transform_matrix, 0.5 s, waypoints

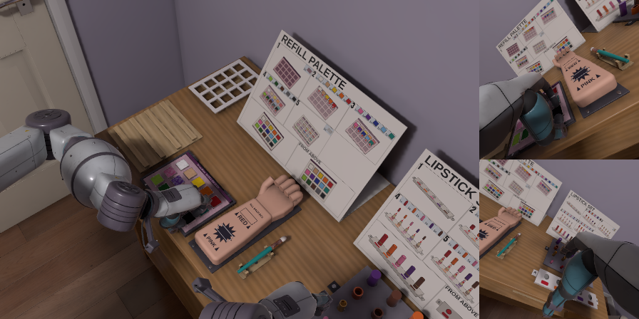R 626 -298 181, 0 0 -100, 100 0 0, 119, tips 21 -14 152, 30 130 154, 6 130 155. L 628 77 15, 12 9 -99, -99 -8 -13, 10, tips 24 -36 133, 26 -79 136, 9 -55 81. Camera 402 -493 1083, 33 49 -81, 83 -55 0
right matrix: 0.000 1.000 0.000 0.626 1.000 0.000 0.000 -0.298 0.000 0.000 -1.000 0.181; gripper: 0.119; thumb: 0.021 -0.014 0.152; index: 0.030 0.130 0.154; middle: 0.006 0.130 0.155
left matrix: 0.090 -0.988 0.124 0.628 -0.993 -0.080 0.086 0.077 -0.076 -0.131 -0.988 0.015; gripper: 0.010; thumb: 0.024 -0.036 0.133; index: 0.026 -0.079 0.136; middle: 0.009 -0.055 0.081

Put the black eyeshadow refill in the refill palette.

right matrix: 0.000 1.000 0.001 0.626 1.000 0.000 0.000 -0.299 0.000 0.001 -1.000 0.181
left matrix: 0.090 -0.988 0.124 0.628 -0.993 -0.079 0.087 0.077 -0.076 -0.131 -0.988 0.018; gripper: 0.012; thumb: 0.024 -0.034 0.133; index: 0.026 -0.080 0.136; middle: 0.009 -0.054 0.081
